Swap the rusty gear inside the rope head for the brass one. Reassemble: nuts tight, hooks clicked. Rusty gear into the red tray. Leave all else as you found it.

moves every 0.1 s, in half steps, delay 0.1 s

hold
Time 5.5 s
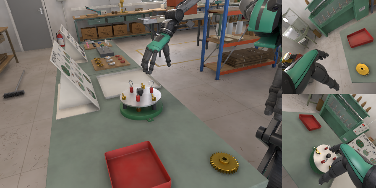C527 R516571448499600500423500437096t515488623i521606624m504606625r487607622l472604602e602492504 L570552335500600501577499563096t515512623i521394624m504394625r487393622l472396602e652519293

R500498500 L504498498
R500494500 L507498496
R500492500 L506498494
hold
L502500499
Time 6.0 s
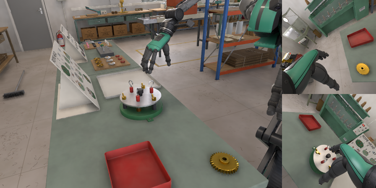C527 R516570448499600500423500437096t515488623i521606624m504606625r487607622l472604602e602492504 L571552334500600501577499563096t515512623i521394624m504394625r487393622l472396602e652519293

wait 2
Rm500498500
Ri498500500m500481499r500489501l500498501
Ri496500500m500456485r500458494l502476507
Ri495500500m502445462r502437467l506446496
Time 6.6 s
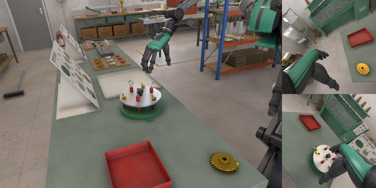C527 R516570448499600500423500437096t515488623i521606624m504600625r487604622l472604603e602492504 L572552334500600501577499563096t515512623i521394624m504394625r487393622l472396602e653519293

Rm502460457r503450448l507440468
Ri498500500m502483470l505463455
Rl501489465
Rm500499494l500500486
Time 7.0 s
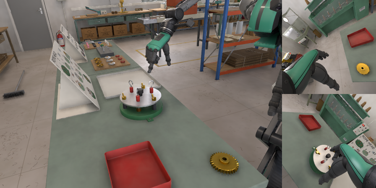C527 R516570448499600500423500437071t515488623i516605624m506544580r490539572l479538570e602492504 L572552334500600501577499563096t515512623i521394624m504394625r487393622l472396602e653519293

Ri500499500m500500495r500501495l500501494
Rt500506501i500494501
Rt500511501i500489501
Rt500512501i500486498
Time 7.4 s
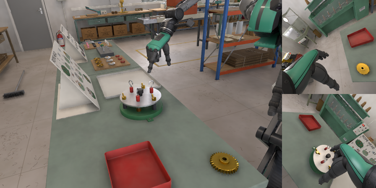C527 R516570448499600500423500437069t515489623i515603624m506543575r490540567l478539560e602492504 L572552334500600501577499563096t515512623i521394624m504394625r487393622l472396602e653519293

Rt500511499i500486492
Rt500511493i500486485
Rt500513485i500489486
Rt500510484i501490491
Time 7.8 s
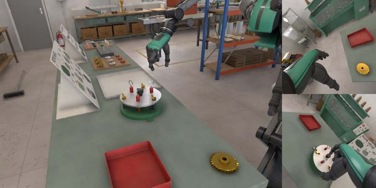C527 R516570448499600500423500437039t515508621i516580613m506543574r490540566l479539560e602492504 L572552334500600501577499563096t515512623i521394624m504394625r487393622l472396602e653519293

Rt501509489i502490497
Rt501511495i501491499
Rt501510499
Rt501510500i500495500
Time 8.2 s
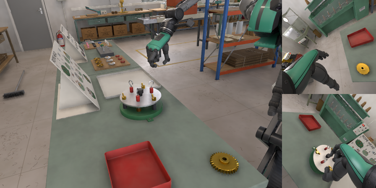C527 R516570448499600500423500437022t516519607i517569608m506543574r490540566l479539560e602492504 L572552334500600501577499563096t515512623i521394624m504394625r487393622l472396602e653519293

Rt501507500i501496500
Rt500501500i500498500
Rt500500498i501493497m500500499r500500498l500500499
Rt500498500i500499500m500501500r500500499l501500500
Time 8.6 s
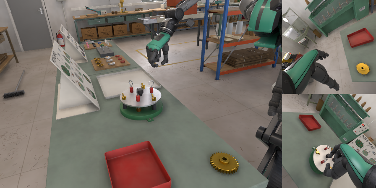C527 R516570448499600500423500437010t517529607i518564608m506543574r490540566l479539560e602492504 L572552334500600501577499563096t515512623i521394624m504394625r487393622l472396602e653519293

Rt500501499i500499500
Rt501509497i501493497m500500499r500500499l500500499
Rt500502500i500501500m500500501r500500501l499500500
Rt500503500i500498500m500499500r499500500l500500499
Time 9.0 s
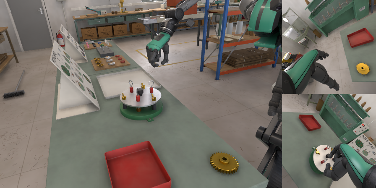C527 R516570448499600500423500437007t517531605i518561606m506544573r490540565l479539559e602492504 L572552334500600501577499563096t515512623i521394624m504394625r487393622l472396602e653519293

Rt500497502i499505502m500500501r500500501l500500501
hold
hold
hold
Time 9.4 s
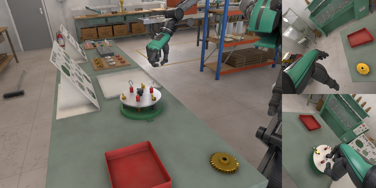C527 R516570448499600500423500437007t518531606i518563607m506543574r490540566l478539560e602492504 L572552334500600501577499563096t515512623i521394624m504394625r487393622l472396602e653519293

hold
R498498492503496501500
R494498481504490500500
R492498468507484501500
R490496456508480502500
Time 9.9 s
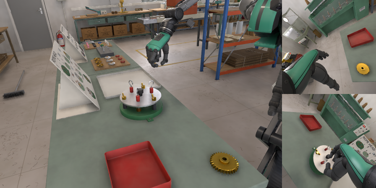C527 R516570447499600502425501434008t518531606i518564607m506543574r490540566l478539560e600492504 L572552334500600501577499563096t515512623i521394624m504394625r487393622l472396602e653519293

R486492444511474503500
R483490432512470505500e440528494
R481488424511468508500e434538492
R479484418510468510500
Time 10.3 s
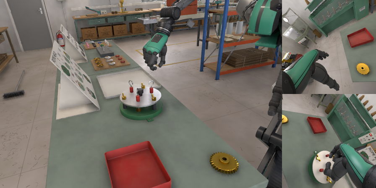C527 R512568434496599510439505421008t518531606i518564607m506543574r490540566l478539560e587497502 L572552334500600501577499563096t515512623i521394624m504394625r487393622l472396602e653519293

R479478416508468511500
R478472417506472511500
R474468423502476512500e433572482
R472464436498482513500e439584481
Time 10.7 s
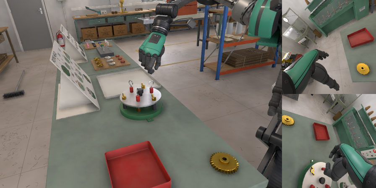C527 R508564419487598514455506411008t518531606i518564607m506543574r490540566l478539560e576504499 L572552334500600500577499563096t515512623i521394624m504394625r487393622l472396602e653519293

R467462452493490513500
R462462473492498511500
R456466494490506507500e470592482 Le500502500
R453474519488514504500e482600484
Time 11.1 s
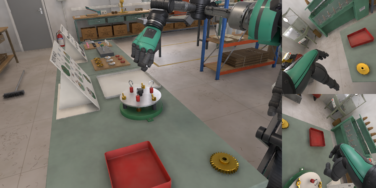C527 R501557409478597510462501407008t518531606i518564607m506543574r490540566l478539560e566522496 L571552334500600501577499563096t515512623i521394624m504394625r487393622l472396602e653519293

R452486542489522501500e491596484
R453502569489528497500e505592488
R459514584491530491500e513588491
R466526596492532489500e519578492
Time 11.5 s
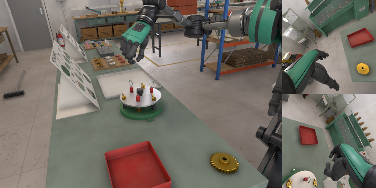C527 R492554416479598504450493414008t518531606i518564607m506543574r490540566l478539560e564542492 L572552334500600501577499563096t515512623i521394624m504394625r487393622l472396602e653519293

R476538599492532486500e524570494
R485544599494532485500e527560495 L500498500
R493544592496528484500e526548497
R500542580499524485500e521538498
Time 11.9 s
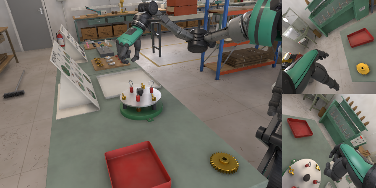C527 R486561436490599501431494428008t518530606i518564607m506543574r490540566l478539560e569557491 L571552334500600501577499563096t515512623i521394624m504394625r487393622l472396602e653519293

R505534563500518487500e520528498
R506524545500514491500e515518499
R504514525500508496500
R502506508
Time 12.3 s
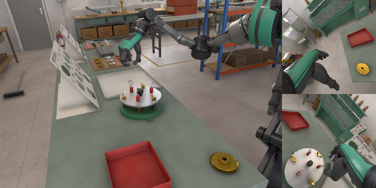C527 R487569450499600500421499439008t518530606i518564607m506543574r490540566l478539560e573564490 L571551334500600501577499563096t515512623i521394624m504394625r487393622l472396602e653519293

R500500500502500499500
R499498498
hold
hold
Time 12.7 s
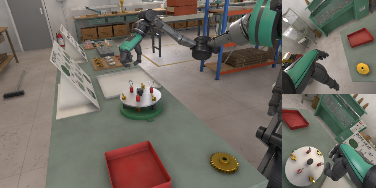C527 R488570451500600500420500440008t518531606i518564607m506543574r490540566l478539560e573564490 L571552334500600501577499563096t515512623i521394624m504394625r487393622l472396602e653519293

hold
R492518502
R481534503
R479538502
R485528501
